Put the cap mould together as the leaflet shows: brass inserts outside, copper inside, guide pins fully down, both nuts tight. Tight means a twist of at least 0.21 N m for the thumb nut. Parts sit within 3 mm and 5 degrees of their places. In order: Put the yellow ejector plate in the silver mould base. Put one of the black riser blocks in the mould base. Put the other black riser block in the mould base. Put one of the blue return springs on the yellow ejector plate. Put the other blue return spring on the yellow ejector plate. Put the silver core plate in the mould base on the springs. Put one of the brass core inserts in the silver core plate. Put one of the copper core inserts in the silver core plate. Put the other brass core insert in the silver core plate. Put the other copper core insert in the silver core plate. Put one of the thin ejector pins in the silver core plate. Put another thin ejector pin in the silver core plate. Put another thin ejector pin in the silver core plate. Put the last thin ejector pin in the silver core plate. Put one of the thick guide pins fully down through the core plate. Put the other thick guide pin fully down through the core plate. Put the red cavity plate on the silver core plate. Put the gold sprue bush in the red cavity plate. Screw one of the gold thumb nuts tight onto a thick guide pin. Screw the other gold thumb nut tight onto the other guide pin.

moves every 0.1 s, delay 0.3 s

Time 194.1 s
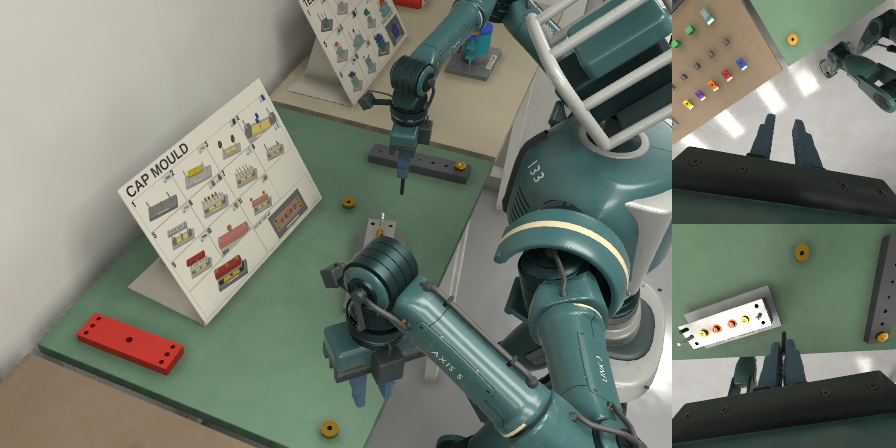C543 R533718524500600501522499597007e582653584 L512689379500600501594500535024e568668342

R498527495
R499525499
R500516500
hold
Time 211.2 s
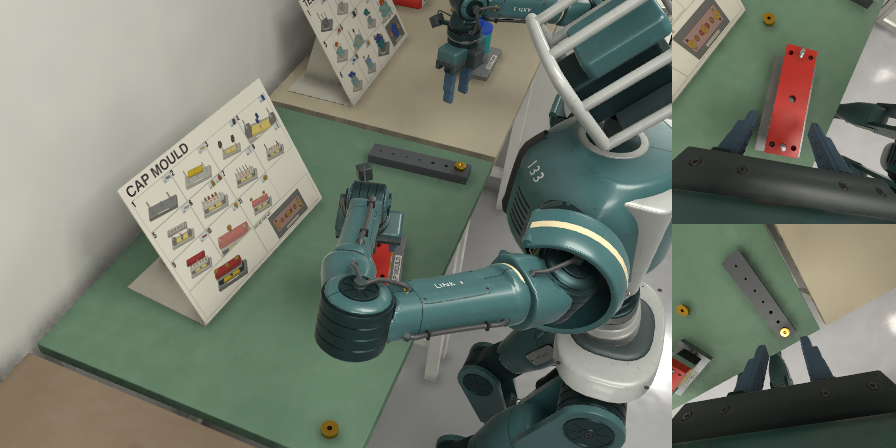C543 R567714585500600501569499572044e641672599 L518728486508588547599499484068e507662388

R509545489500506500500 L478473452490500501500
R507537491500505501500 L478473453490500502500e518498479
R505523494499503501500 L478473453490500502500e517497482
L478473452490500501500e515498485
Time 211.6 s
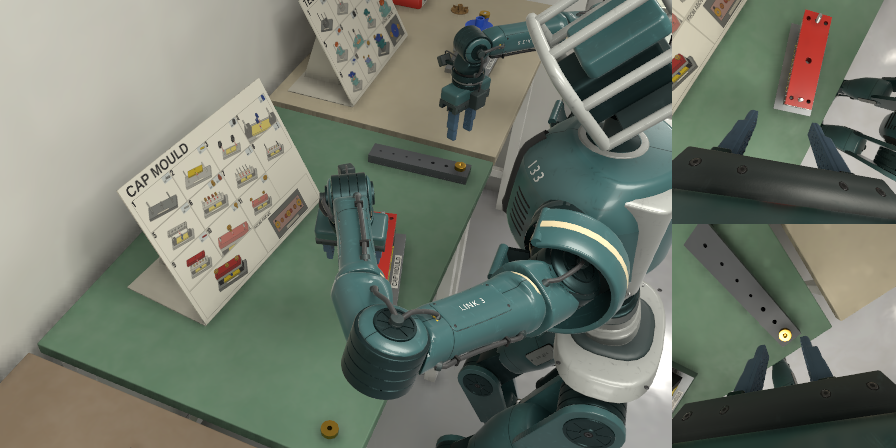C543 R571735580501600501575499566044e644677598 L509717467507593535599499484068e515661374

R500500500500500500500 L478474452490500501500
L478473452489500502500
L479473453489500502500
L479473453490500502500
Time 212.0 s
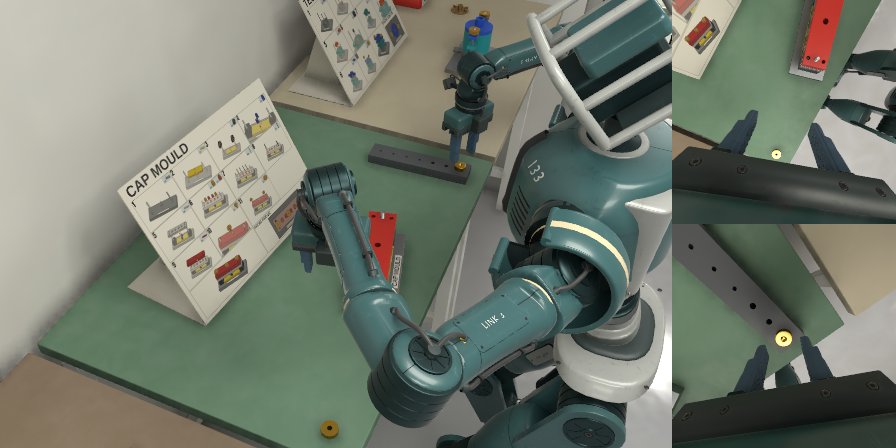C543 R573745578500600500578500562044e645679598 L500706448505597523599499484068e523661366

R500500500 L479474455490500501500
L481477460491499501500
L489486476494499501500
L495495491
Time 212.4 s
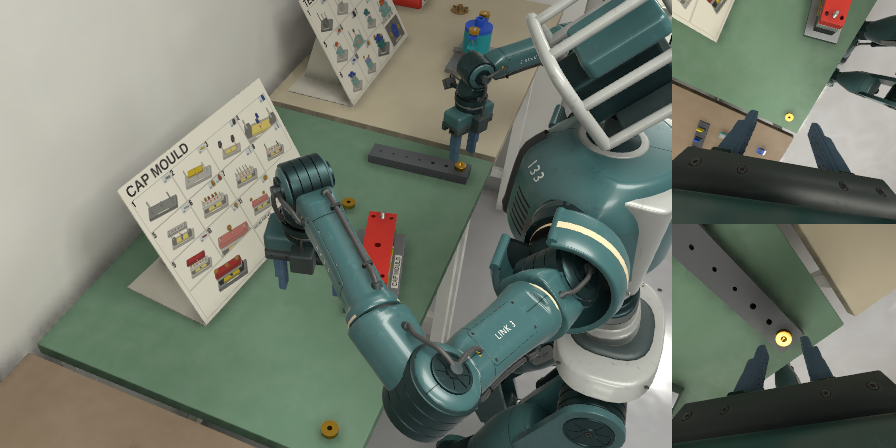C543 R573745578500600501578500562044e645679598 L492695429502600509599499483068e526662362

hold
L499500500
R500502500
R500509500
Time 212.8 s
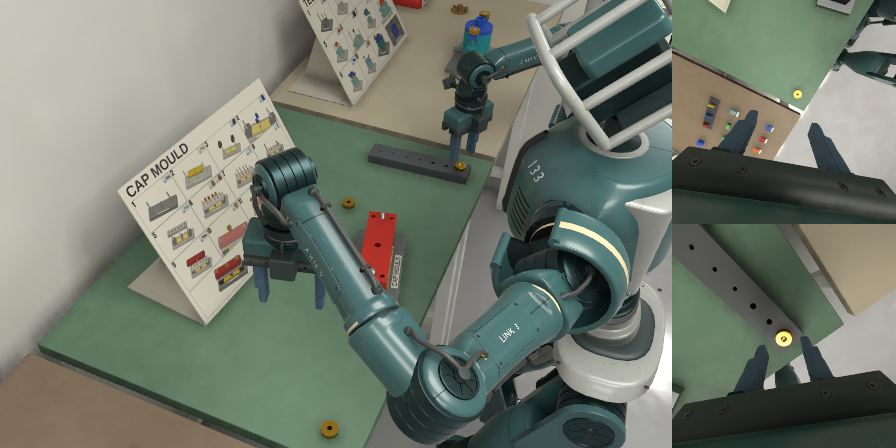C543 R573745578500600501578500562044e645679598 L486689418501600502599499484068e527661361

R500517500
R500520500
R500518500
R500511500
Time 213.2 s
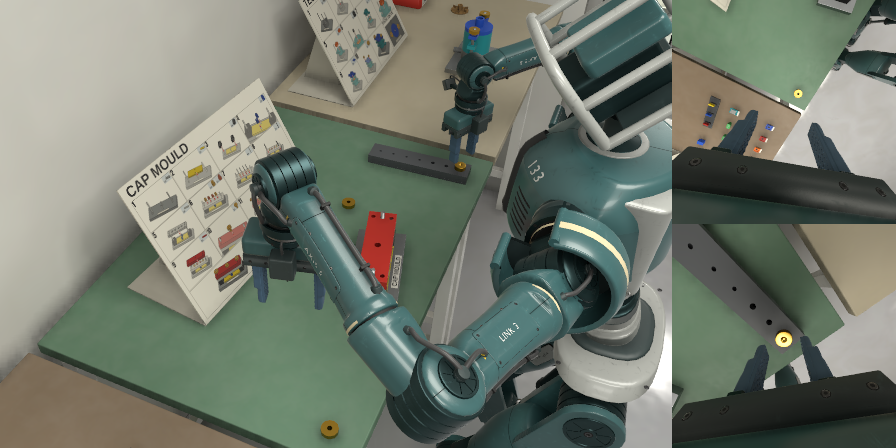C543 R573746578500600501578500562044e645679598 L486689418501600501599499484068e527661362

hold
hold
R500499500500500500460
R500500500500500500460
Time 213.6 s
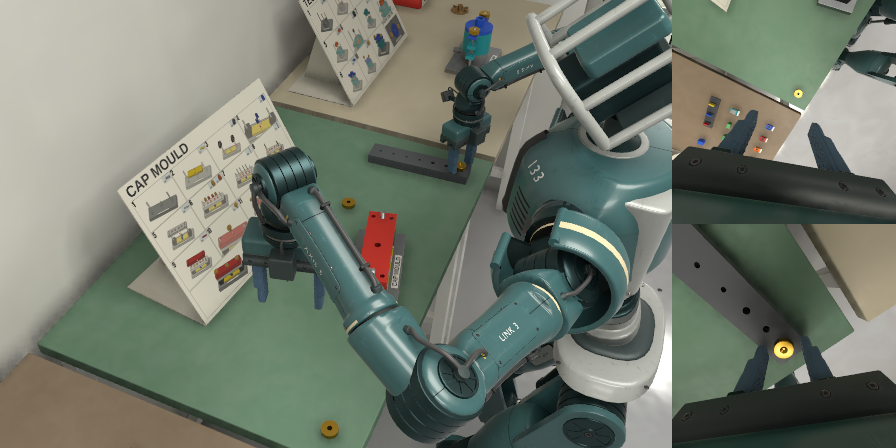C543 R573754578500600501578499562044e643679598 L486689418501600501599499484068e527661362

R500500500500500500460
hold
hold
hold
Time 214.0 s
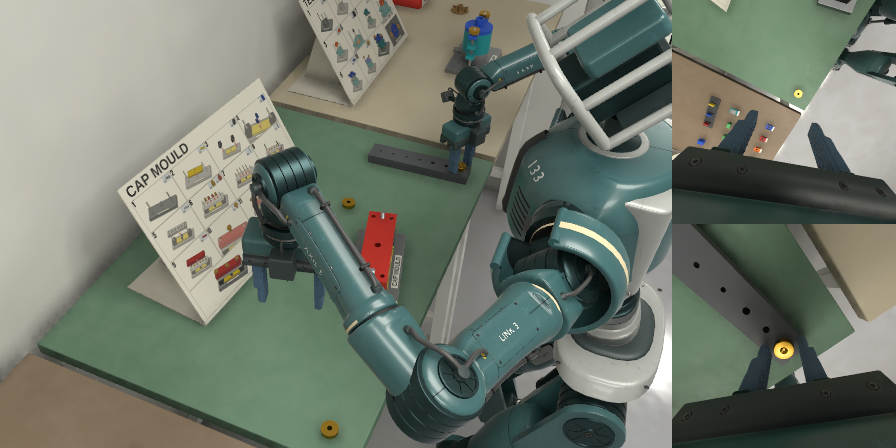C543 R573754578500600501578500562031e643679598 L486689418501600501599499484068e527661362

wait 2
R500488500
R499476499
R494469492
R489472483
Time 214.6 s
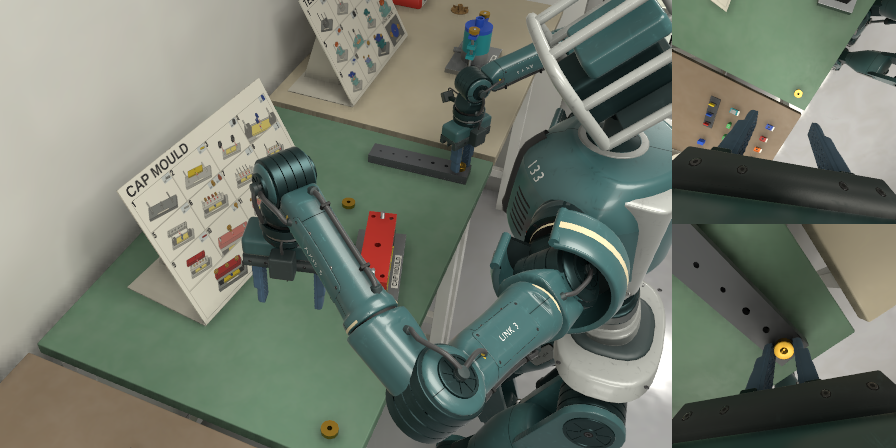C543 R573754578500600501578500562025e643679598 L486689418501600501599499484068e527661362

R481478472
R476484462e454481506
R472486456
R471487455
